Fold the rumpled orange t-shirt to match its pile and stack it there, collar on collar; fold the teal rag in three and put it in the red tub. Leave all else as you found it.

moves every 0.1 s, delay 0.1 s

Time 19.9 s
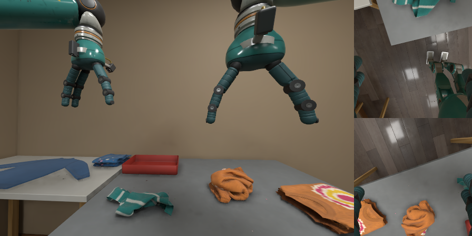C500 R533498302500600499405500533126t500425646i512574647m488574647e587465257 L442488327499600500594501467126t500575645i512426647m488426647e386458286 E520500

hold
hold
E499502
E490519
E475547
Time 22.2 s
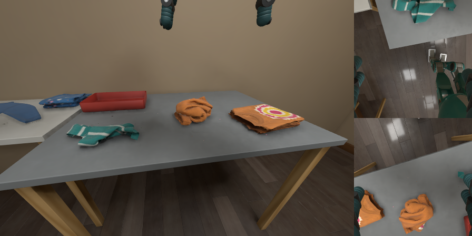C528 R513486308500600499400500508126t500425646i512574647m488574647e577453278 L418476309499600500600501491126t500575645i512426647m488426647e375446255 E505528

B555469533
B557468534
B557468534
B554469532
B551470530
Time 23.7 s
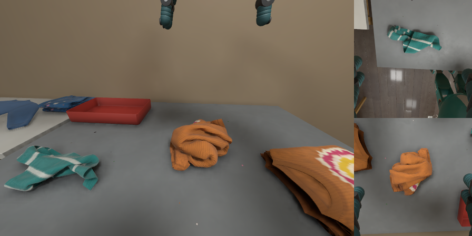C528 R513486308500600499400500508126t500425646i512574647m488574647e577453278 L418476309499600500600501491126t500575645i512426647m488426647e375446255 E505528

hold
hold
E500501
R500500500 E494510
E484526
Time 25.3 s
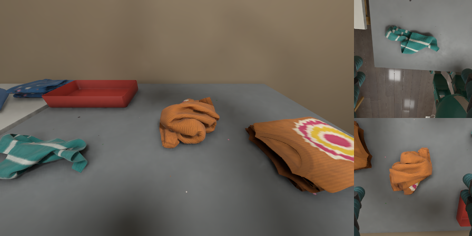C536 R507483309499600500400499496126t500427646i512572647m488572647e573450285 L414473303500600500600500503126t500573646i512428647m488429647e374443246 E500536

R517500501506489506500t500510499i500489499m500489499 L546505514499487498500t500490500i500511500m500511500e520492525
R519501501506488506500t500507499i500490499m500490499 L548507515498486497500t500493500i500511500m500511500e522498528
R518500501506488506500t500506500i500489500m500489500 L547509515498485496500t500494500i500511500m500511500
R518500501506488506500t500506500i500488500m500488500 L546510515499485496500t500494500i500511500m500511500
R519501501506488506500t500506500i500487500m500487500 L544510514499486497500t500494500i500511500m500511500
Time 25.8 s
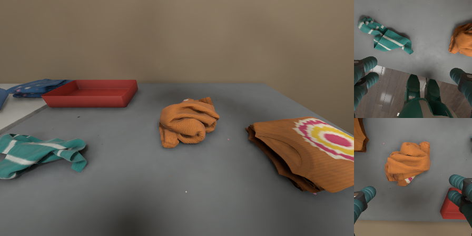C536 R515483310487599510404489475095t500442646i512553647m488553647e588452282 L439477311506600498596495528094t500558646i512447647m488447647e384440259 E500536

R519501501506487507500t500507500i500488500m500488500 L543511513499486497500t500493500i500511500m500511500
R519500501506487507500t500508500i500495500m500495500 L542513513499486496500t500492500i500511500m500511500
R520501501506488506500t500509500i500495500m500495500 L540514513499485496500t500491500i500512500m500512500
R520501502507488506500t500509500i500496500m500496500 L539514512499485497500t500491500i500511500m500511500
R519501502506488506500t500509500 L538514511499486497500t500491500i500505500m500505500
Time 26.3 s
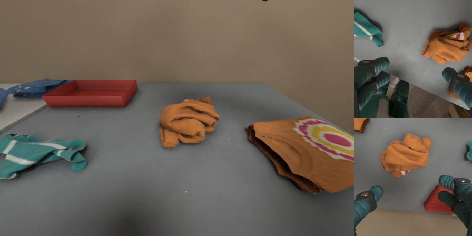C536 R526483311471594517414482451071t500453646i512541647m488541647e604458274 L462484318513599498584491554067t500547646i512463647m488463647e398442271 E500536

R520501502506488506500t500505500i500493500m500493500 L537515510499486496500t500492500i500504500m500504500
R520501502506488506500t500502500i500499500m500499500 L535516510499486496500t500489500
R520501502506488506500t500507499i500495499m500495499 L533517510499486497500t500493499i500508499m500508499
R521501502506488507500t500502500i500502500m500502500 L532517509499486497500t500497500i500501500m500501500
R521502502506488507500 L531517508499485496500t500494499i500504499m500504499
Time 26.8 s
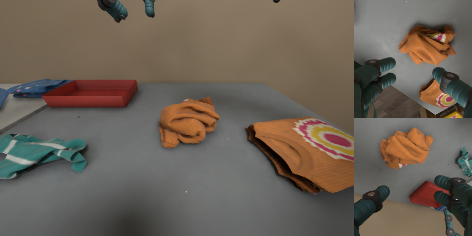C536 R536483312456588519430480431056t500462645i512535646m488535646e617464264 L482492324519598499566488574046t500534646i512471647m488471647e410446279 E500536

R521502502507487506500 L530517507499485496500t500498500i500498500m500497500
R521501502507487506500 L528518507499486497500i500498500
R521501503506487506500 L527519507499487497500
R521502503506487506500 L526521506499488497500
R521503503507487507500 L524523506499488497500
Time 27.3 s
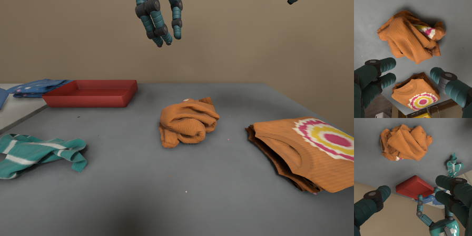C536 R547484314441579517452482414059t500461646i512538647m488538647e625470253 L498502327525597503543486589045t500532646i512470647m488469646e420451284 E500536

R521503503507487507500 L523524506499487497500
R522503503507487507500e505509490 L523525505499487497500
R522503503507486507500e503509492 L522526505499488497500
R523503503507486507500 L520528505499488497500
R522504504507487506500 L519530504499487497500
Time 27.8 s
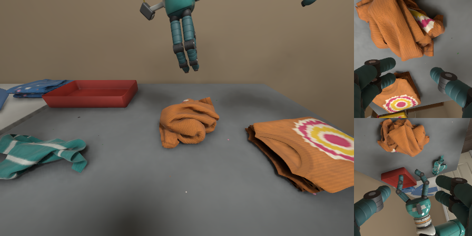C536 R560486316426566509479490403059t500461646i512538647m488538647e629478247 L512518331529595507518487597045t500532646i512469647m488469646e431460286 E500536

R522504504507487506500 L518531503499487497500
R522503504506487506500 L517530503499488497500
R518502504505489505500 L513524502499490498500
R513501503504492504500 L508518502500493498500
R506501501 L504509501
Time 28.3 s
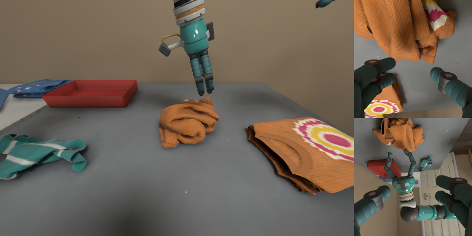C536 R570487317419558500499499400059t500461646i512538647m488538647e627481249 L519531332531594511499489599045t500532646i512469647m488469646e437467287 E500536

L501503500500499500500
R500500500
hold
L500501500
L503508501499500500500
L506516502497500501500
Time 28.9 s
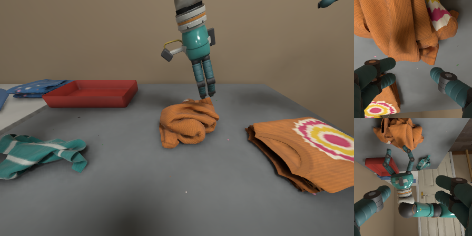C536 R571487317418557499501500400059t500461646i512538647m488538647e626482249 L520533332532594512497489599045t500532646i512469647m488469646e437468287 E500536

L509524503494501502500
L510528503493501502500
L509527502
L506522502499500500500
L504516501
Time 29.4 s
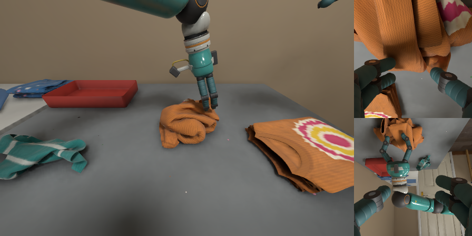C536 R571487318418557499501500400059t500461646i512538647m488538647e626482249 L524545333529596503498497600045t500532646i512469647m488469646e448476286 E500536

L502511501
hold
hold
L500500500
hold
hold
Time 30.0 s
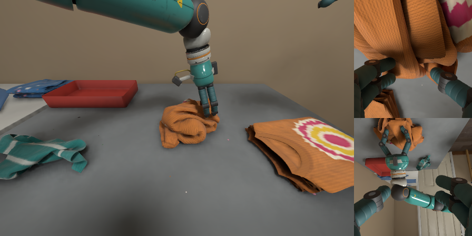C536 R571487317418557499501500400059t500461646i512538647m488538647e627482249 L525551334530595503498497600045t500532646i512469647m488469646e451479285 E500536

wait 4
Lt500495500i500505500m500505500
hold
Lt500495500i500505500m500505500
Lt500495500i500505500m500505500
Lt500495500i500505500m500505500
Lt500495500i500505500m500505500
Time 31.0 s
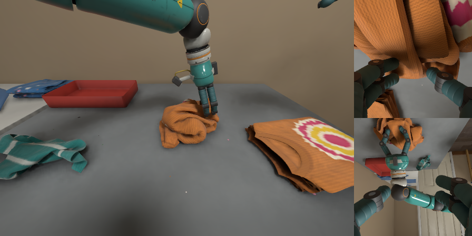C536 R571487317418557499501500400059t500461646i512538647m488538647e626482249 L525551334530595503498497600035t500526646i512474647m488474646e451479285 E500536

Lt500495500i500505500m500505500
Lt500495500i500505500m500505500
Lt500495500i500505500m500505500
Lt500495500i500505500m500505500
Lt500495500i500505500m500505500
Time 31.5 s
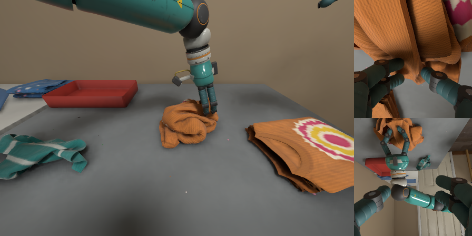C536 R571487317418557499501500400059t500461646i512538647m488538647e626482249 L525551334530595503498497600020t500518646i512481647m488482646e451479285 E500536

Lt500495500i500505500m500505500
Lt500495500i500505500m500505500
Lt500495500i500506500m500505500
Lt500495500i500506500m500505500
Lt500495500i500506500m500505500
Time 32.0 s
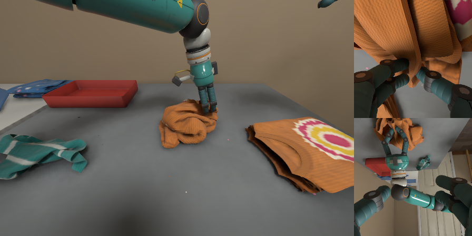C536 R571487317418557499501500400059t500461646i512538647m488538647e627482249 L525551334530595503498497600005t500510646i512488647m488489647e451479285 E500536

Lt500495500i500506500m500505500
Lt500494500i500507500m500506500
Lt500493499i500508499m500506499
Lt500498498i500509498m500508499
Lt500491496i500508496m500507497
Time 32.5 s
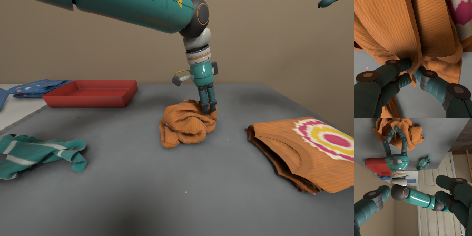C536 R571487317418557499501500400059t500461646i512538647m488538647e627482249 L525551334530595503498497600000t500508648i512492649m488492648e451479285 E500536

Lt500478489i500518491m500516492
Lt500467480i500525485m500524486
Lt500464475i500529482m500527483
Li500529483m500527484
Lt500466476
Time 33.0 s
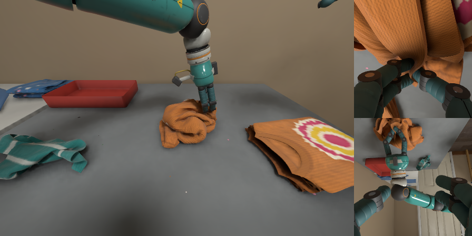C536 R571487317418557499501500400059t500461646i512538647m488538647e627482249 L525551334530595503498497600000t500506646i512494648m488495647e451479285 E500536

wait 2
L499494500
L498488499500500499500
L497480499500500498500
L496476499500501497500
L495472499500501496500
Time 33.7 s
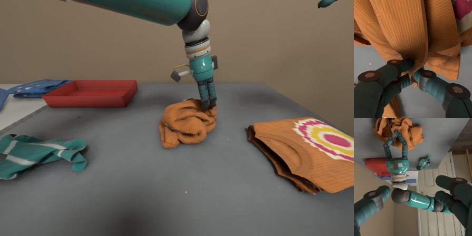C536 R571487317418557499501500400059t500461646i512538647m488538647e627482249 L524544333532595504498497600000t500506646i512494648m488495647e446475286 E500536

L493470499500500496500
L492469499500500496500
L491469499501500495500
L490469499501500494500
L488467499502500494500
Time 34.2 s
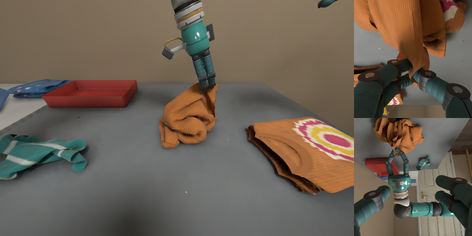C536 R571487317418557499501500400059t500461646i512538647m488538647e626482249 L521530333538592504498496600000t500506646i512494648m488495647e438470287 E500536

L486466499502500494500
L485466499502500493500
L483466498501500493500
L481465498501500493500
L480463498502500493500
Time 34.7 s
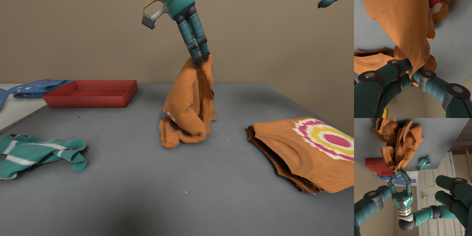C536 R571487317418557499501500400059t500461646i512538647m488538647e626482249 L513511332549587508497493600000t500506646i512494648m488495647e423463285 E500536

L479462499502500493500
L477462499502500493500
L477463498501500494500
L480469499501500495500
L486478499501500496500
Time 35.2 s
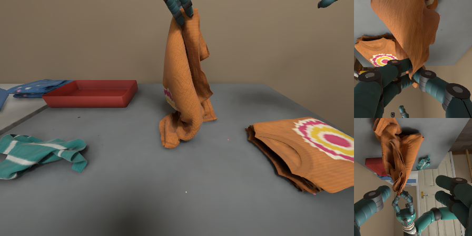C536 R571487318418557499501500400059t500461646i512538647m488538647e627482249 L502490332560579511495490599000t500506646i512494648m488495647e408458280 E500536

L493489499
L498496500
hold
hold
L500500500
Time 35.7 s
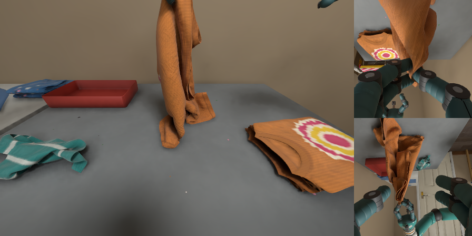C536 R571487318418557499501500400059t500461646i512538647m488538647e626482249 L498484332563577512495489599000t500506646i512494648m488495647e405456278 E500536

hold
hold
hold
hold
hold
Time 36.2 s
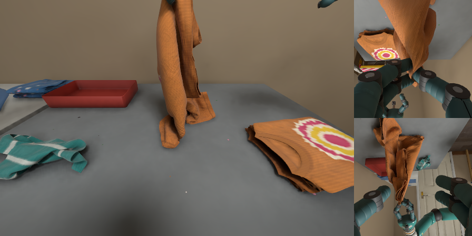C536 R571487317418557499501500400059t500461646i512538647m488538647e626482249 L498484332563577512495489599000t500506646i512494648m488495647e405456278 E500536

hold
hold
hold
hold
hold
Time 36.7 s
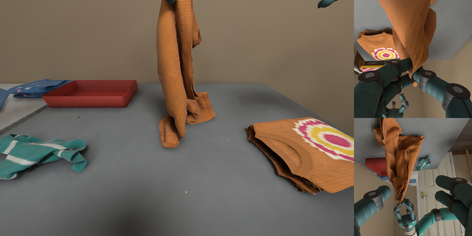C536 R571487317418557499501500400059t500461646i512538647m488538647e627482249 L498484332563577512495489599000t500506646i512494648m488495647e405456278 E500536

hold
hold
hold
hold
hold
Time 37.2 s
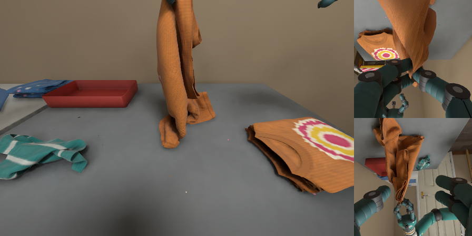C536 R571487317418557499501500400059t500461646i512538647m488538647e627482249 L498484332563577512495489599000t500506646i512494648m488495647e405456278 E500536

hold
hold
hold
hold
hold
hold
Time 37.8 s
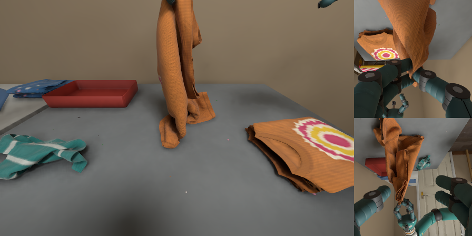C536 R571487317418557499501500400059t500461646i512538647m488538647e627482249 L498484332563577512495489599000t500506646i512494648m488495647e405456278 E500536

L498490499501500498500
L495479499502500497500
L492467499503500496500
L491459498503500494500
L491456497503500493500
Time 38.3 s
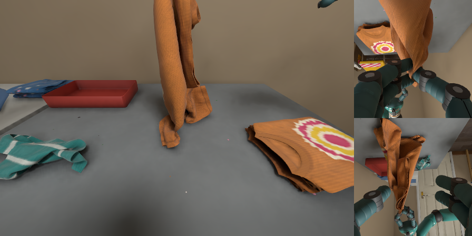C536 R571487317418557499501500400059t500461646i512538647m488538647e627482249 L496473331567573514494486599000t500506646i512494648m488495647e403454277 E500536

L490455498503499494500
L490455498503499494500
L490455498503500493500
L490456498503500493500
L490457498503499494500
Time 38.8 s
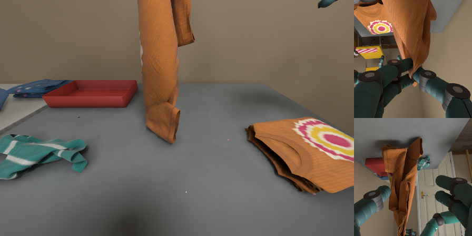C536 R571487317418557499501500400059t500461646i512538647m488538647e626482249 L491449330575563519491482598000t500506646i512494648m488495647e399447273 E500536

L492463499503499495500
L495475499502500496500
L498488499
L499496500
hold
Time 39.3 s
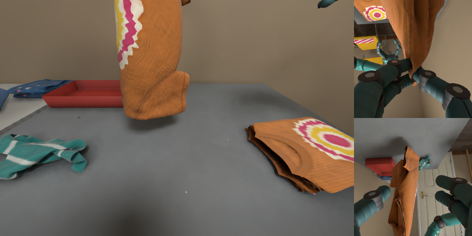C536 R571487318418557499501500400059t500461646i512538647m488538647e626482249 L487434330579558522489479597000t500506646i512494648m488495647e399442272 E500536

hold
hold
E500492
E500469
E500441
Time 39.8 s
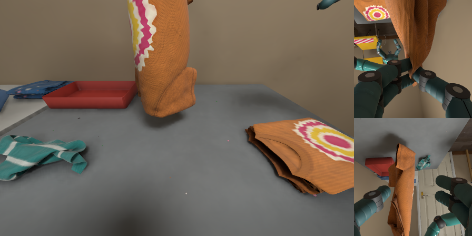C535 R571487317418557499501500400059t500461646i512538647m488538647e626482249 L487435330579557522489479597000t500506646i512494648m488495647e399442271 E500535

E500422
E500424
E500447
hold
hold
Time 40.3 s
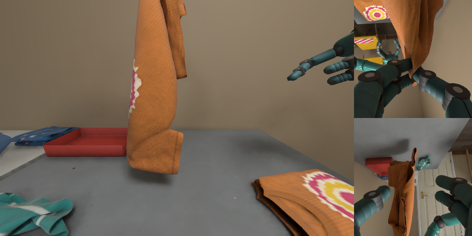C516 R571495316418557499501500400059t500461646i512538647m488538647e627490248 L487443328579557522489479597000t500506646i512494648m488495647e399450270 E500515

hold
hold
hold
hold
hold
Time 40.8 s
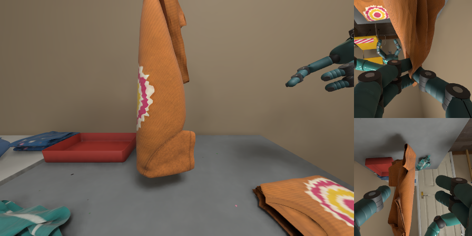C514 R571496316418557499501500400059t500461646i512538647m488538647e627491248 L487443328579557522489479597000t500506646i512494648m488495647e399451270 E500514

hold
hold
hold
hold
hold
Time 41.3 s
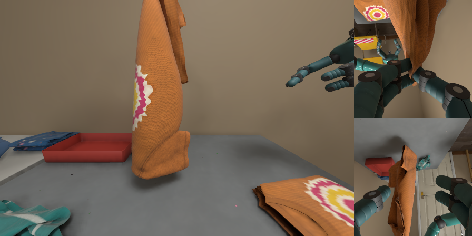C514 R571496316418557499501500400059t500461646i512538647m488538647e627491248 L487443328579557522489479597000t500506646i512494648m488495647e399451270 E500514

hold
hold
hold
hold
hold
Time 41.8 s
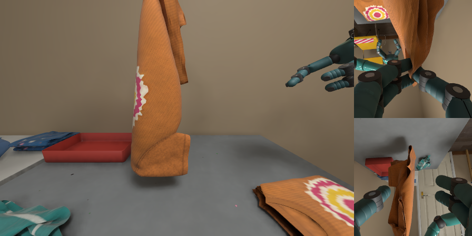C514 R571496316418557499501500400059t500461646i512538647m488538647e627491248 L487443328579557522489479597000t500506646i512494648m488495647e399451270 E500514

hold
hold
hold
hold
hold
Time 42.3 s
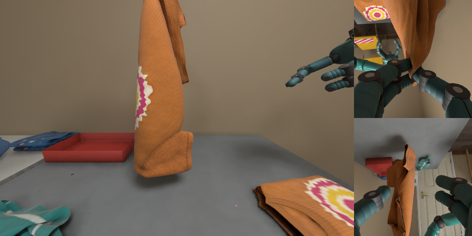C514 R571496316418557499501500400059t500461646i512538647m488538647e627491248 L487443328579557522489479597000t500506646i512494648m488495647e399451270 E500514

hold
hold
hold
hold
hold
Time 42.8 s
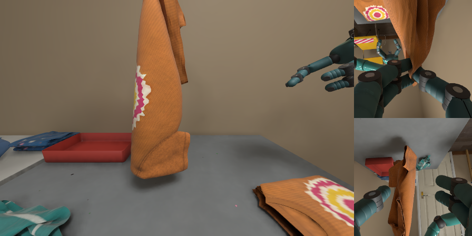C514 R571496316418557499501500400059t500461646i512538647m488538647e627491248 L487443328579557522489479597000t500506646i512494648m488495647e399451270 E500514

hold
hold
hold
hold
hold
hold
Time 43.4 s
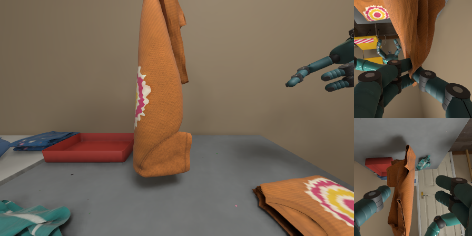C514 R571496316418557499501500400059t500461646i512538647m488538647e627491248 L487443328579557522489479597000t500506646i512494648m488495647e399451270 E500514

hold
hold
hold
hold
hold
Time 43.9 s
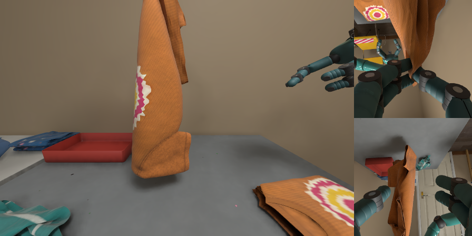C514 R571496316418557499501500400059t500461646i512538647m488538647e627491248 L487443328579557522489479597000t500506646i512494648m488495647e399451270 E500514

hold
R490498503500500501500t500505500i500495500m500495500
R478496507500500503500
R465494511500500504500t500505500i500495500m500495500
R455492514500500505500t500501500i500499500m500499500e484505520
R451492515500500506500t500509498i500494499m500494499e481504522
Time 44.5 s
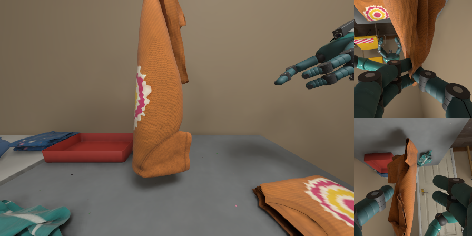C514 R562494319416554499501500400051t500466646i512533647m488533647e623493252 L487443328579558522489479597000t500506646i512494648m488495647e399451270 E500514

R451491516500500507500t500503500i500497500m500497500e479505522
R451491516501500507500t500508498i500493499m500493499
R452492515500500506500t500498501i500500501m500500501
R451491515500500506500i500501500m500501500
R453491515501500506500
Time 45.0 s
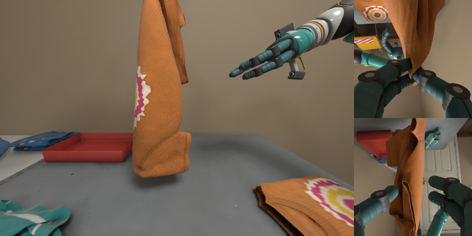C514 R535489327410544498502500400039t500472644i512528646m488528646e611495264 L487443328579558522489479597000t500506646i512494648m488495647e399451270 E500514

R462493512501501505500i500501500m500501500
R473495508500501503500
R486498505500500502500e493498505
hold
hold
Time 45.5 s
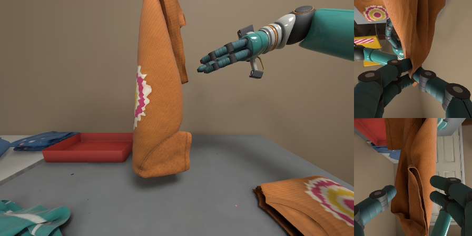C514 R517486332407538498502500400044t500469646i512530646m488530646e600496272 L487443328579557522489479597000t500506646i512494648m488495647e399451270 E500514

hold
hold
hold
R490504500
R480507501
R476509501 L500500500
